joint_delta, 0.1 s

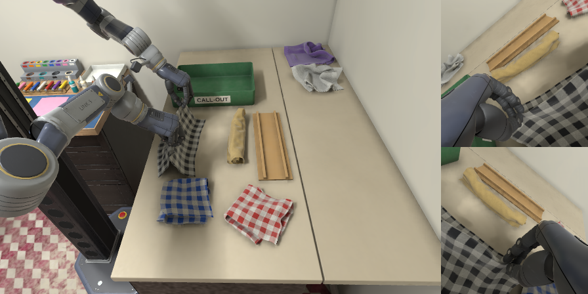R joints 39 58 -119 111 9 -70 92, 399 -47 101, 1 9 -100, 100 9 2, 0, tips 13 41 124, 24 50 126, 6 54 125, -10 43 56, -22 42 51. L joints 83 42 -122 115 11 -59 49, 399 146 100, 0 -9 -100, -99 11 -1, 0, tips 16 -44 122, 23 -56 125, 6 -54 123, -10 -43 56, -22 -42 51. Torso joints 808. Base. Camera 602 -631 641, -8 71 -70, 100 4 -7

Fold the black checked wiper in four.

R494515522509529492488500t504516493i497492497m500493497r500500500l500500500 L479502535510521477489500t500490496i499506498m500504498r499501500l500500500
